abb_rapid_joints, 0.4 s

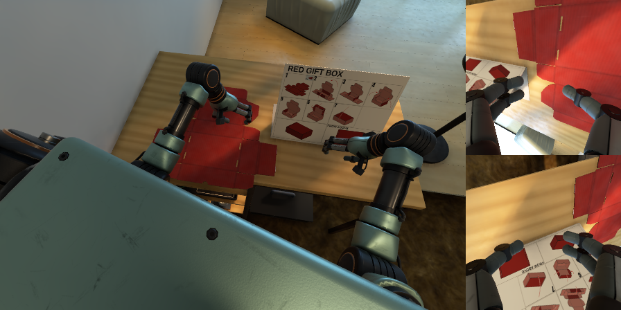R joints 19 -3 90 18 -96 -91, 555 -139 977, 19 35 -92, -13 93 33, 59, tips 0 -39 137, 12 37 139, -12 37 139. L joints 13 10 97 30 -95 -68, 532 216 980, 23 -33 -91, -23 89 -38, 58, tips 0 38 137, 12 -37 138, -12 -37 138. Torso joints 866. Base. Head 26 63. Camera 111 28 1607, 41 20 -89, 44 -90 0
T_ROB_R: MoveAbsJ [18.6,-2.5,90.0,18.3,-96.5,-91.0], vmax, fine, tool0;
T_ROB_R: g_MoveTo 59.0;
T_ROB_R: Set_thumb [0.0,-39.0,137.4];
T_ROB_R: Set_index [11.5,37.1,138.6];
T_ROB_R: Set_middle [-11.5,37.1,138.6];
T_ROB_L: MoveAbsJ [12.8,10.5,97.5,30.2,-95.1,-68.5], vmax, fine, tool0;
T_ROB_L: g_MoveTo 58.1;
T_ROB_L: Set_thumb [0.0,38.0,137.4];
T_ROB_L: Set_index [11.5,-37.2,138.4];
T_ROB_L: Set_middle [-11.5,-37.2,138.4];
Set_torso [865.7];
Set_base [0.0,0.0,0.0];
Set_head [25.8,62.8];

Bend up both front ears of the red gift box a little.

T_ROB_R: MoveAbsJ [19.8,-2.5,89.2,20.5,-95.7,-91.2], vmax, fine, tool0;
T_ROB_R: g_MoveTo 59.5;
T_ROB_R: Set_thumb [0.0,-39.2,137.2];
T_ROB_R: Set_index [11.5,37.9,138.6];
T_ROB_R: Set_middle [-11.5,37.9,138.6];
T_ROB_L: MoveAbsJ [14.7,8.0,95.8,29.5,-94.5,-83.9], vmax, fine, tool0;
T_ROB_L: g_MoveTo 59.5;
T_ROB_L: Set_thumb [0.0,38.8,137.6];
T_ROB_L: Set_index [11.5,-37.4,138.4];
T_ROB_L: Set_middle [-11.5,-37.5,138.4];
